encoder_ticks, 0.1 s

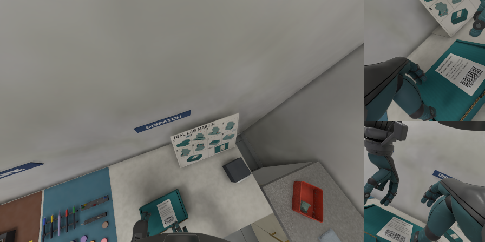R joints -51 28 -58 94 27 57 -38, -12 22 149, 57 49 -66, 62 28 74, 65, tips 15 3 124, 24 83 125, 6 84 126, -10 40 66. L joints -45 53 -68 125 112 73 -73, -5 172 111, 0 0 -100, -99 -10 0, 61, tips 15 -11 124, 24 -87 125, 7 -87 127, -10 -40 66. Torso joints 611. Base. Head 0 66. Camera 219 0 902, 41 0 -91, 0 -100 0
1466,2368,1384,3121,2358,2695,1611,65,15,3,124,24,83,125,6,84,126,-10,40,66,1533,2646,1277,3469,3322,2882,1222,61,15,-11,124,24,-87,125,7,-87,127,-10,-40,66,611,0,0,2048,2048,2798

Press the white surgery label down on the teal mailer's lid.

1437,2455,1374,3205,2392,2716,1584,61,15,9,124,24,84,125,6,84,126,-10,40,66,1487,2719,1266,3524,3287,2912,1258,61,15,-9,124,23,-85,126,6,-85,126,-10,-40,66,611,0,0,2048,2048,2798
